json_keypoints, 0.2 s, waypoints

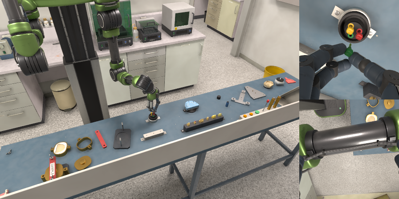R 277 -198 1552, 0 0 -100, 100 0 0, 126, tips 0 -75 146, 12 74 147, -12 74 147. L 438 374 966, 19 0 -98, -42 91 -8, 0, tips 0 8 145, 12 -12 147, -12 -4 145. Base. Camera 1337 4 1853, -72 27 -64, 36 93 -1
{"right": {"points": [277.5, -197.9, 1671.6, 204.2, -198.0, 1551.8, 350.3, -198.1, 1551.4], "thumb": [0.0, -74.8, 145.6], "index": [11.5, 73.6, 146.7], "middle": [-11.5, 73.6, 146.7]}, "left": {"points": [415.4, 373.0, 1084.1, 433.8, 382.6, 965.5, 442.1, 364.5, 967.0], "thumb": [0.0, 7.9, 144.7], "index": [11.5, -12.1, 147.4], "middle": [-11.5, -3.5, 144.6]}, "base": [0.0, 0.0, 0.000]}

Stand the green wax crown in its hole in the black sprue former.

{"right": {"points": [277.1, -197.9, 1671.7, 204.0, -198.0, 1551.8, 350.1, -198.0, 1551.6]}, "left": {"points": [423.8, 380.7, 1070.8, 435.1, 382.2, 950.9, 443.5, 364.2, 953.2], "thumb": [0.0, 2.4, 142.3], "index": [11.5, -1.6, 143.5], "middle": [-11.5, -2.9, 144.4]}, "base": [0.0, -0.5, 0.000]}
